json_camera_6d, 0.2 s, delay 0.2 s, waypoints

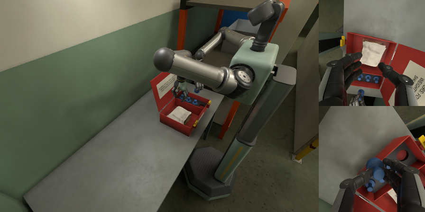R 353 -175 1395, 7 73 68, 26 64 -72, 13, tips 0 -4 142, 23 34 146, 0 27 147, -23 34 146. L 144 -64 1081, 0 73 69, -89 -31 33, 39, tips 0 24 145, 23 -31 147, 0 -33 146, -23 -30 146. Base. Camera 1016, -1 -73 -69
{"right": {"position": [0.353, -0.175, 1.395], "rotation": [0.963, -0.229, 0.145, 0.261, 0.644, -0.719], "gripper": 0.013, "thumb": [0.000, -0.004, 0.142], "index": [0.023, 0.034, 0.146], "middle": [0.000, 0.027, 0.147], "ring": [-0.023, 0.034, 0.146]}, "left": {"position": [0.144, -0.064, 1.081], "rotation": [-0.451, 0.615, -0.647, -0.892, -0.308, 0.330], "gripper": 0.039, "thumb": [0.000, 0.024, 0.145], "index": [0.023, -0.031, 0.147], "middle": [0.000, -0.033, 0.146], "ring": [-0.023, -0.030, 0.146]}, "base": [0.000, 0.000, 0.000]}

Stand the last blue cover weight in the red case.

{"right": {"position": [0.361, -0.159, 1.373], "rotation": [0.998, -0.048, -0.027, 0.011, 0.651, -0.759], "gripper": 0.000, "thumb": [0.000, 0.005, 0.138], "index": [0.023, 0.034, 0.146], "middle": [0.000, 0.013, 0.143], "ring": [-0.023, 0.033, 0.146]}, "left": {"position": [0.145, -0.064, 1.080], "rotation": [-0.451, 0.615, -0.646, -0.892, -0.308, 0.330], "gripper": 0.039, "thumb": [0.000, 0.024, 0.145], "index": [0.023, -0.031, 0.147], "middle": [0.000, -0.032, 0.146], "ring": [-0.023, -0.030, 0.146]}, "base": [0.000, 0.000, 0.000]}
